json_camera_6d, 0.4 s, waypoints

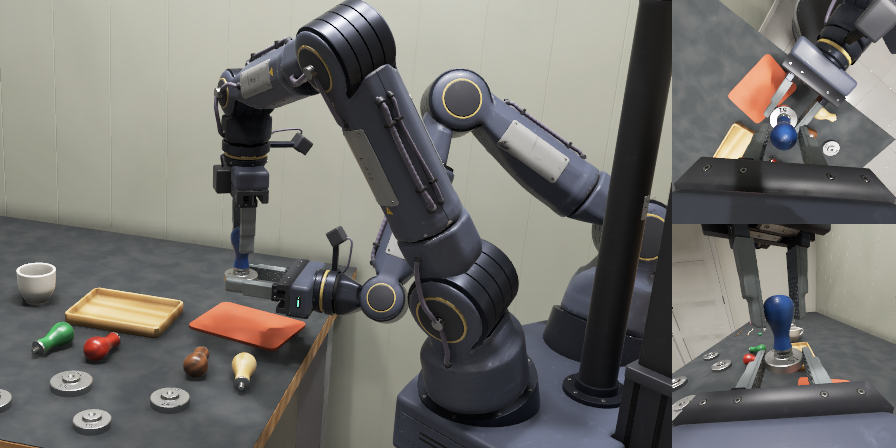R -145 81 1486, -97 -14 19, 23 -31 92, 50. L -139 23 1465, -6 94 33, 30 33 -90, 41. Camera 684, 7 -94 -33
{"right": {"position": [-0.145, 0.081, 1.486], "rotation": [0.066, -0.942, -0.328, 0.227, -0.306, 0.925], "gripper": 0.050}, "left": {"position": [-0.139, 0.023, 1.465], "rotation": [0.953, -0.043, 0.299, 0.296, 0.333, -0.895], "gripper": 0.041}}

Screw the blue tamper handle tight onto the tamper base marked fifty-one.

{"right": {"position": [-0.145, 0.081, 1.486], "rotation": [0.069, -0.942, -0.328, 0.227, -0.306, 0.925], "gripper": 0.042}, "left": {"position": [-0.139, 0.023, 1.465], "rotation": [0.266, -0.297, 0.917, 0.962, 0.146, -0.232], "gripper": 0.041}}
